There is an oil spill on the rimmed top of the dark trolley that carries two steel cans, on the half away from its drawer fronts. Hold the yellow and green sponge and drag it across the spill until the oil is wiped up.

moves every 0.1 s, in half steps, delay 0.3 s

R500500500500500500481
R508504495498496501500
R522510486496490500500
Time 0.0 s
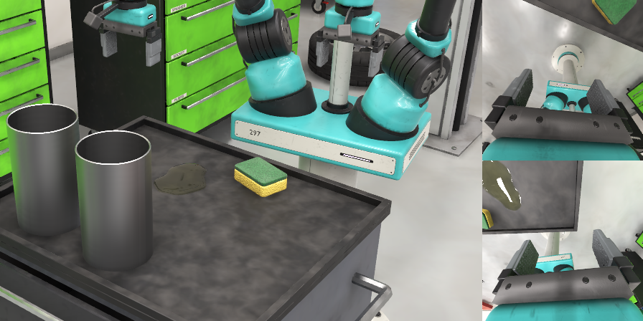C528 R449643631500600499411500545094 L556637608500600500411499546094

R538516478493480500500
R552522470490474499500
R565528464489470498500
R568530462489468498500
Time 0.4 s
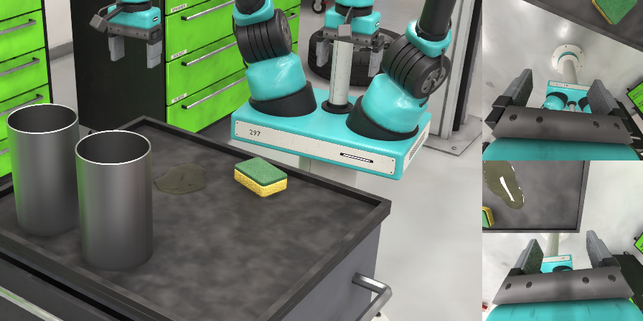C528 R452645629500600497408501540075 L556637608500600500411499546094

R568530462487466499500
R569528459486466497500
R567530460486466497500
R569530459487466499500
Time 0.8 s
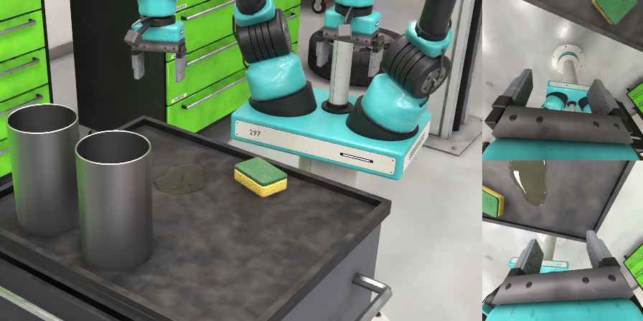C528 R466651621502599489402504518075 L556637608500600500411499546094

R568528462487468499500
R568530462487468499500
R568530462487466499500
R570530460487466499500
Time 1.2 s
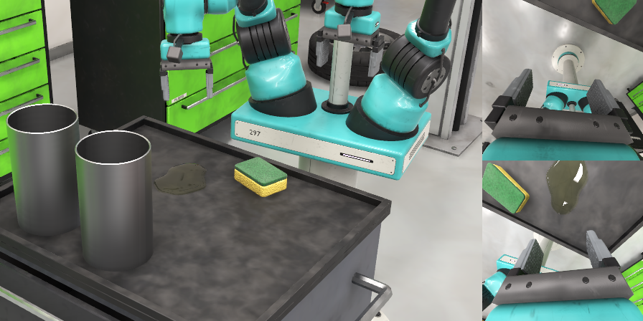C528 R481657612507598481401506491075 L556637608500600500411499546094

R570528460486466497500
R568528462486468497500
R567528464487468499500
R564526466488470500500
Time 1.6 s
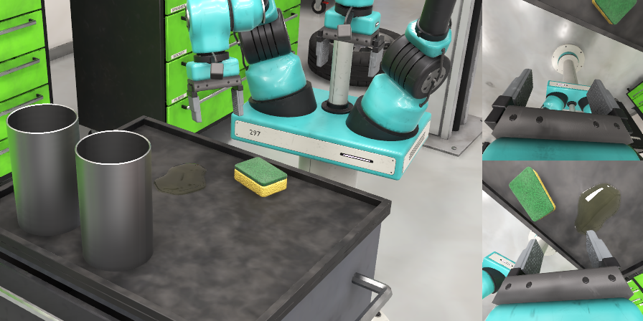C528 R496664603514596474406504466075 L556637608500600500411499546094

R553522471490474499500
R538516478492482498500
R520508487496490498500
hold
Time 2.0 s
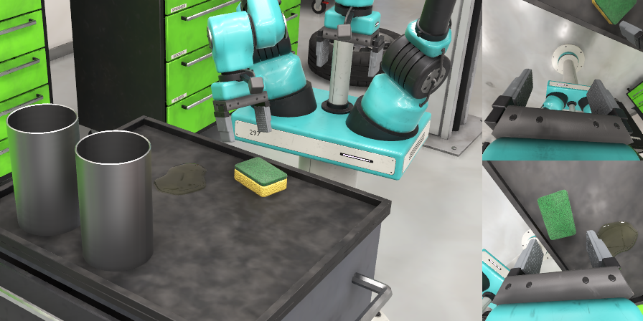C528 R511670596521593470417501445075 L556637608500600500411499546094

hold
R500502500500500500503
R504516495
R508528490
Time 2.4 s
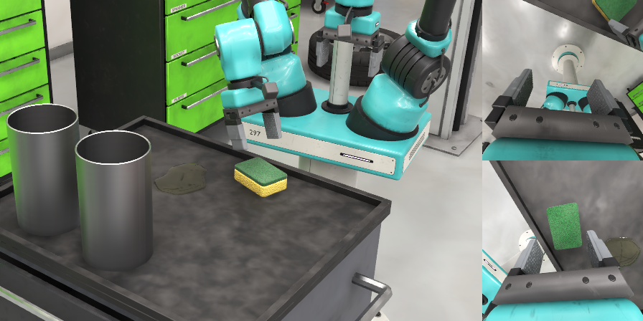C528 R515671593524592469421500439075 L556637608499600500411499546094

R509538487500498500500
R509542485
R511546484
R512544485500498500500
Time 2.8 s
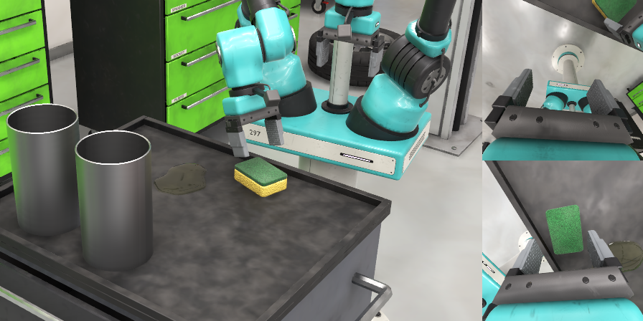C528 R516675592524592469421500439078 L556637608499600500411499546094

R509538487
R506528491500500500466
R504516495
R502508499
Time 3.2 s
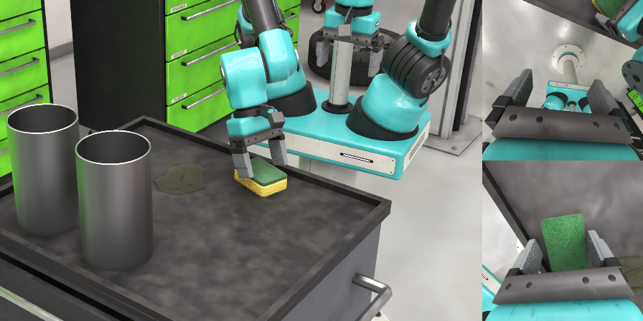C528 R518685588524592470422500437078 L556637608499600500411499546094

R500504500
R500504500
hold
R500504500
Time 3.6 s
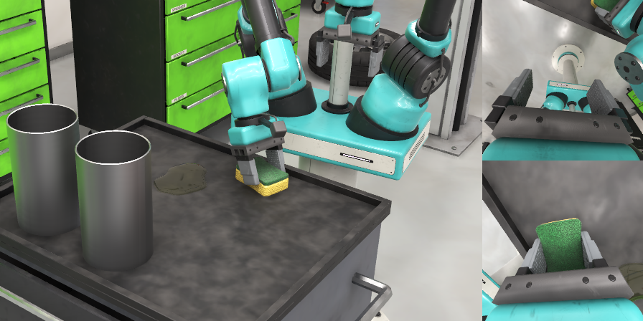C528 R519688587524592469422500438053 L556637608499600500411499546094

hold
R500504500500500500496
R498500501
R492486510500504500500
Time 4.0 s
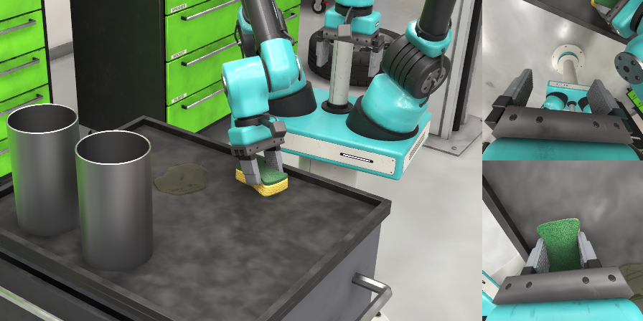C528 R519688587524592469422500438047 L556637608499600500411499546094

R482468521500510500500
R461458536500516500500
R440464547500520500500
R428482551500522500500
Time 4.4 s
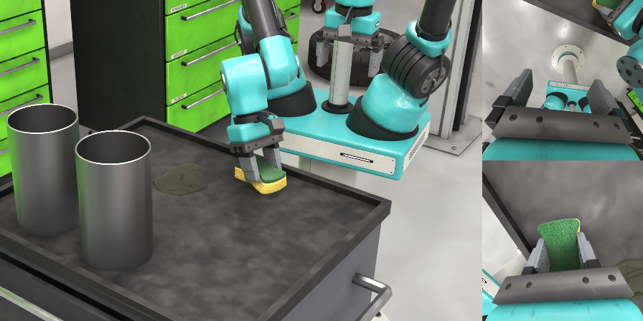C528 R518686589524592469420500439045 L556637608499600500411499546094

R427500549500522500500
R435520539501518502500
R448534526501516502500
R464538514500512500500
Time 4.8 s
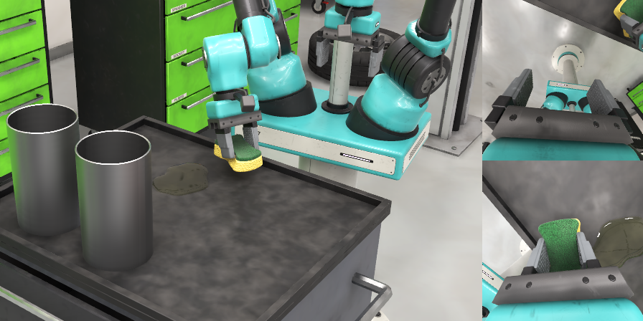C528 R504680599519592465412500452045 L556637608499600500411499546094

R475536506500510500500
R489522502
R496508500
hold
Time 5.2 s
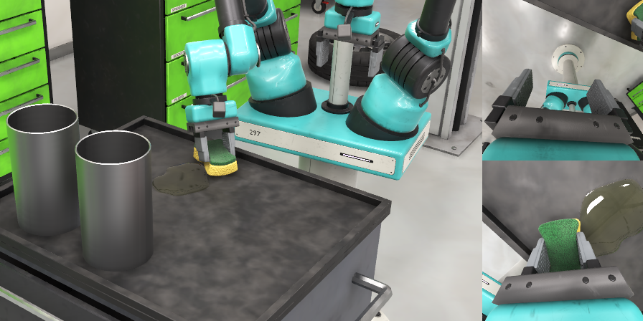C528 R494687604515592464407500462045 L556637608499600500411499546094

hold
R496504498
R479504492
R458504486
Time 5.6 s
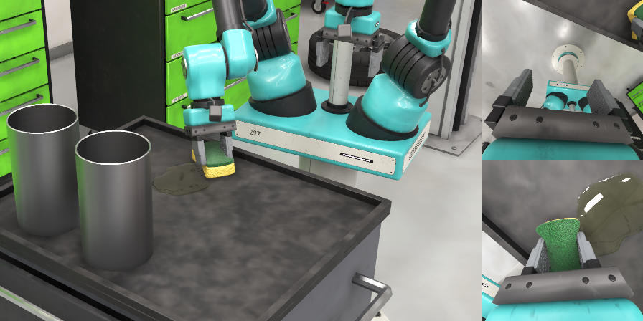C528 R493688604514592463407500464045 L556637608499600500411499546094

R442504480
R433504476
R432504475
R430504476
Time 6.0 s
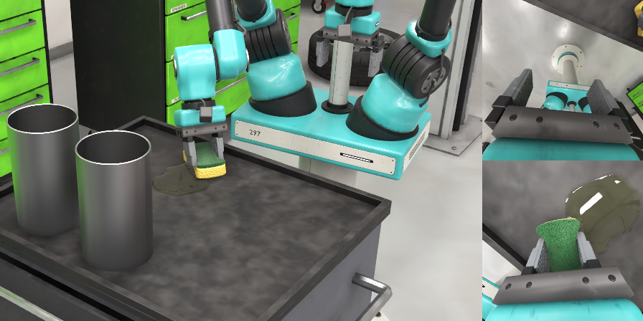C528 R487688602514592463407500464045 L556637608499600500411499546094

R429504474
R430504476
R432504475
R432504472500500500500
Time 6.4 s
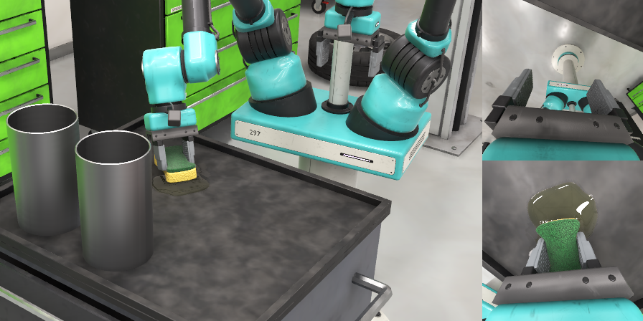C528 R472688597514592464407500464045 L556637608499600500411499546094

R449504461
R468504449
R497504440
R517506437
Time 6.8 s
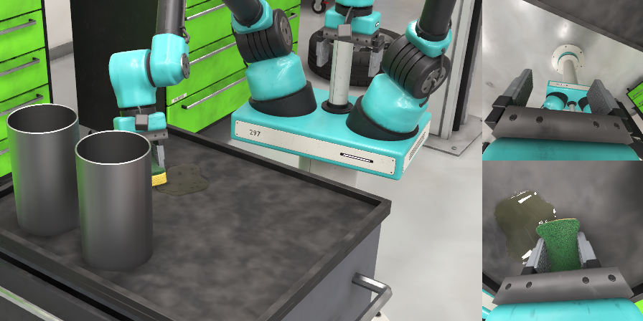C528 R458688591514592464407500464045 L556637608499600500411499546094

R539504449
R553504471
R565504494
R571504514
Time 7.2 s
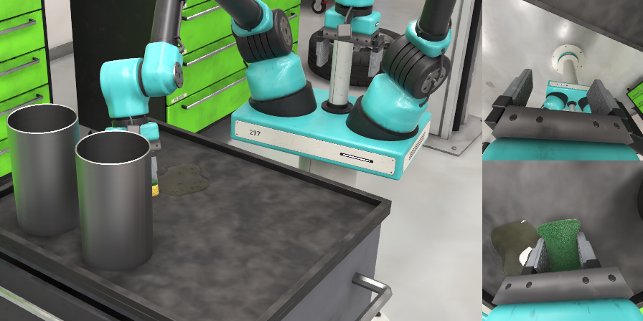C528 R458688579514592464407500464045 L556637608500600500411499546094

R573504525
R572504528
R572504528
R574504527
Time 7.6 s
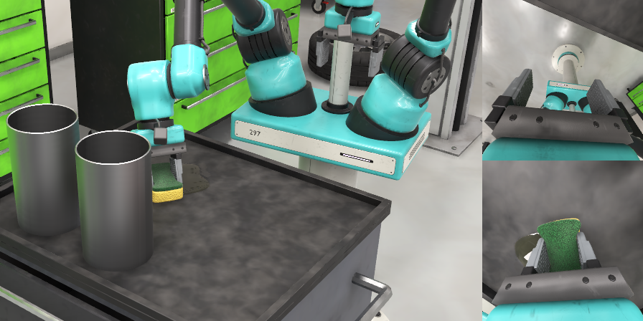C528 R471688579514592463407500464045 L556637608500600500411499546094

R574504527
R570504529
R560504535
R546504542
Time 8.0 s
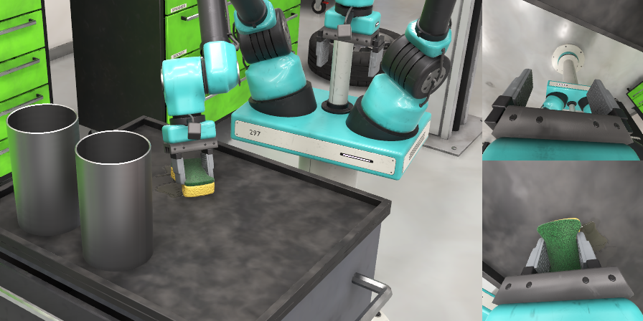C528 R486688585514592463407499464045 L556637608499600500411499546094

R517504553
R488504560
R464504551
R448504530
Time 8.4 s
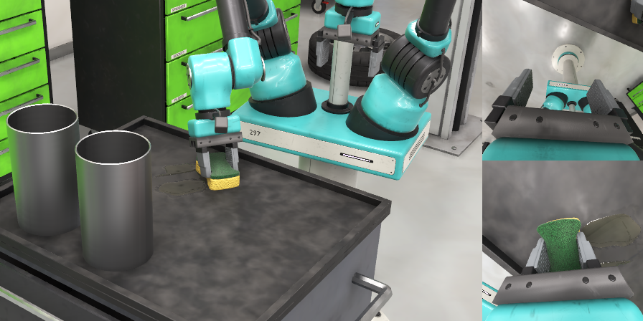C528 R497688593514592463407499464045 L556637608499600500411499546094

R438504506
R432504486
R431504477
R430504476
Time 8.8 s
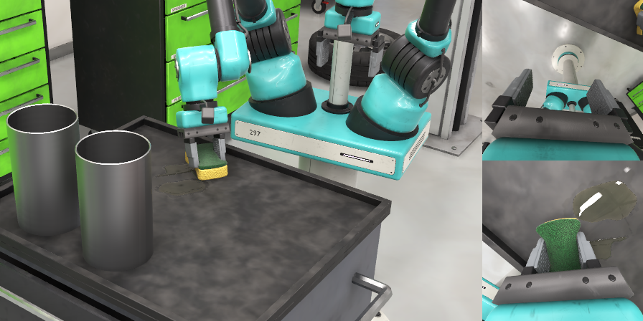C528 R488688602514592463407500464045 L556637608499600500411499546094

R430504476
R432504475
R429504474
R432504472
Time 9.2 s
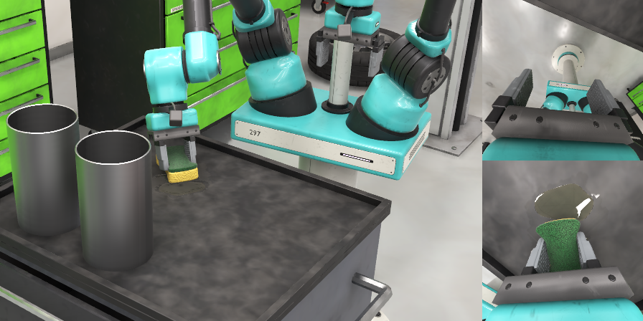C528 R473689597514592463407500464045 L556637608499600500411499546094

R444504464
R462504455
R490504443
R513504435
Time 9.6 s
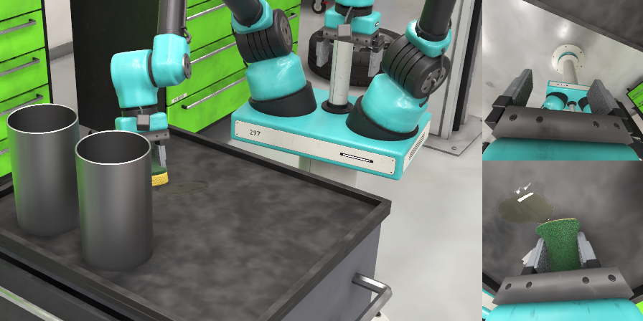C528 R459688592514592464407500464045 L556637608499600500411499546094

R536504444
R550504463
R562506489
R569504511
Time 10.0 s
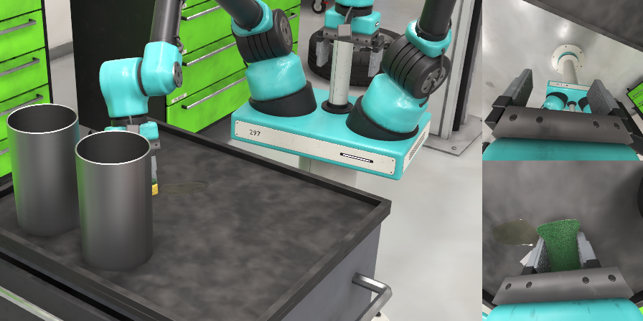C528 R457688580514592464407500464045 L556637608500600500411499546094

R572504523
R574506527
R574504527
R574504527
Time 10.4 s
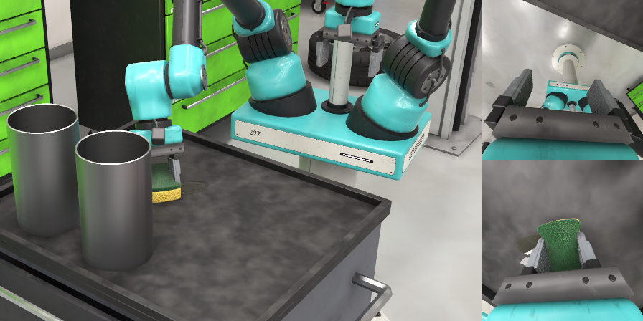C528 R470688579514592463407499464045 L556637608500600500411499546094

R572504528
R572506528
R572506528
R571504526
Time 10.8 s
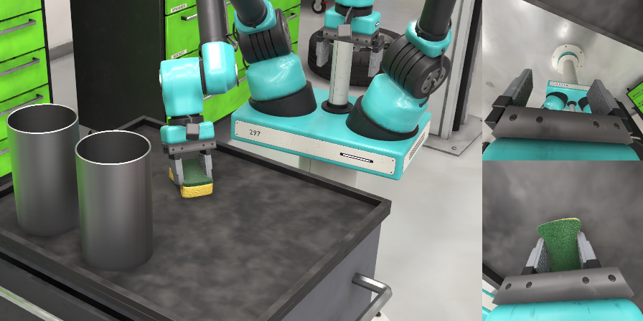C528 R485689585514592463407499464045 L556637608499600500411499546094

R562504522
R550506518
R528506511
R515504505
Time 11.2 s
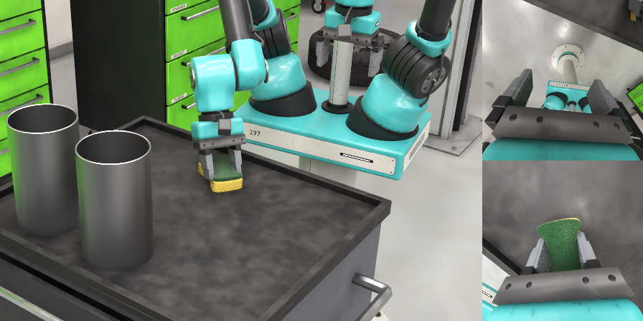C528 R499689590514592463407499464045 L556637608499600500411499546094

hold
hold
hold
R501504502502500499537
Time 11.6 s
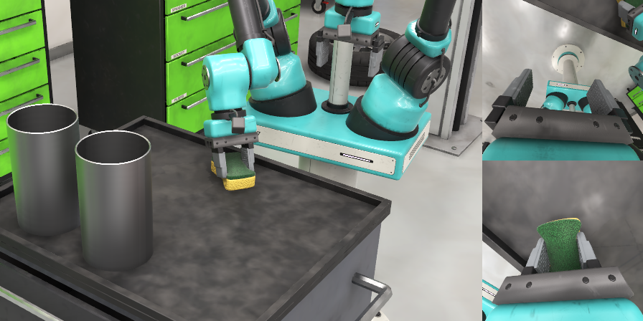C528 R504689592514592463407500464045 L556637608499600500411499546094

hold
R502502499
R502496499
R500482507
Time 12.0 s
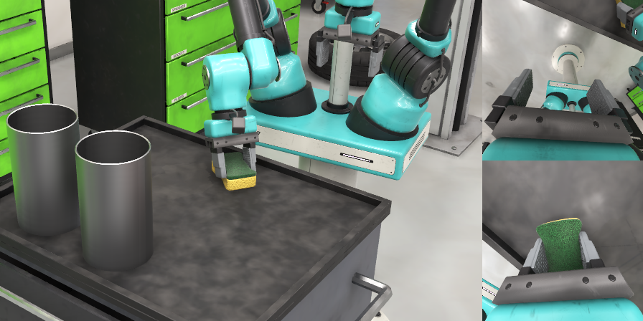C528 R504689592514592463407500464057 L556637608499600500411499546094

R497466514
R495448522
R496436531
R498426537
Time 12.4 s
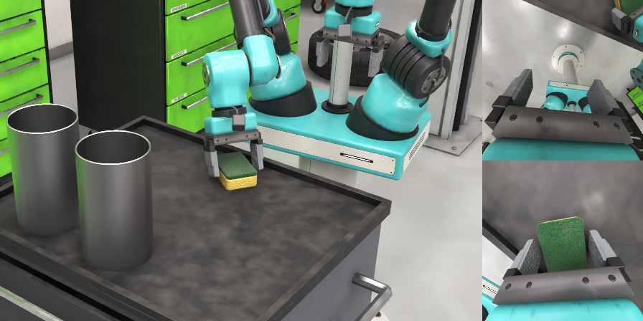C528 R504686593514592464407500464082 L556637608499600500411499546094

R500422538
R502426537
R504436533
R503454524
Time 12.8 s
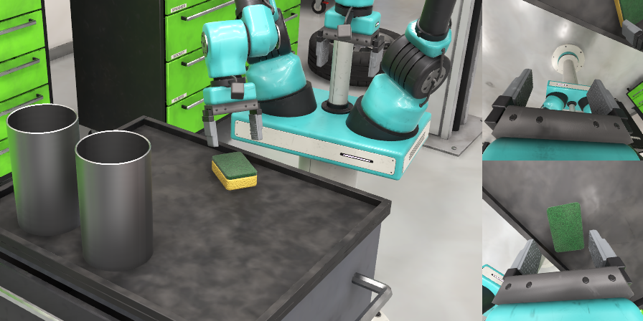C528 R504672600514592464407500464082 L556637608499600500411499546094

R501468516
R501484509
hold
hold
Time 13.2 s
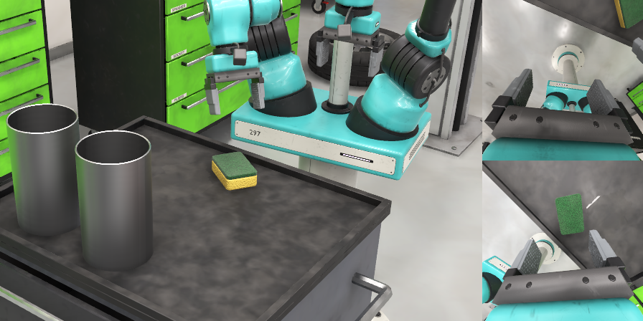C528 R504659606514592464407500464082 L556637608499600500411499546094

hold
hold
hold
hold
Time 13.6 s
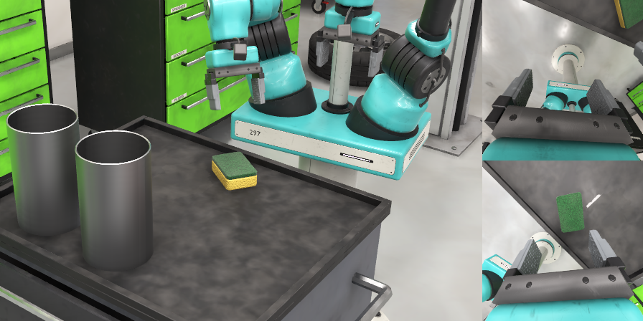C528 R504658607514592464407500464082 L556637608499600500411499546094

hold
hold
hold
hold
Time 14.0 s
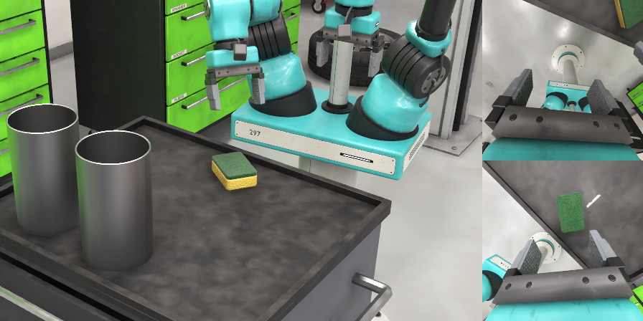C528 R504658607514592464407500464082 L556637608499600500411499546094

hold
hold
hold
hold
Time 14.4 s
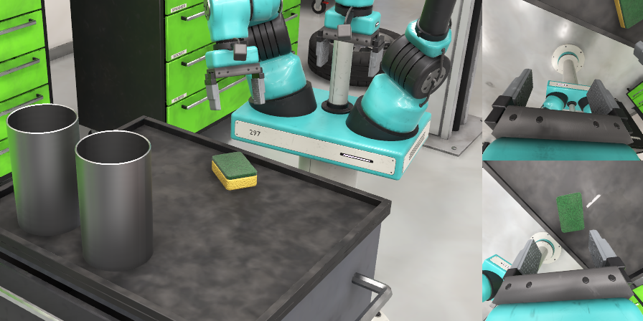C528 R504658607514592464407500464082 L556637608499600500411499546094

hold
hold
hold
hold
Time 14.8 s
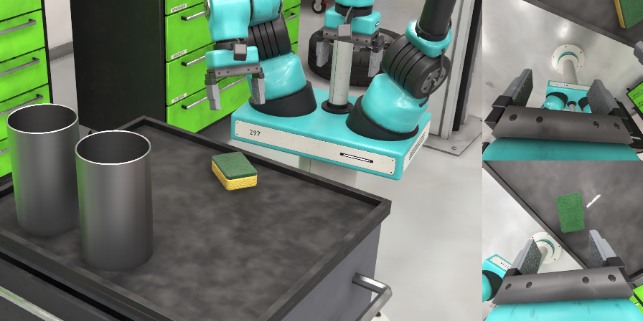C528 R504658607514592464407500464082 L556637608499600500411499546094

done
